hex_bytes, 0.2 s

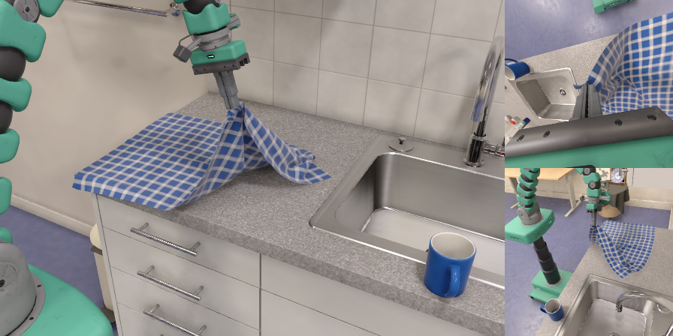R -45 453 1020, 25 96 -12, -83 28 48, 2. Camera 713, 0 51 86, 100 1 0

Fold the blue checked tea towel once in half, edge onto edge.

7F99DD6AA88B800800F98
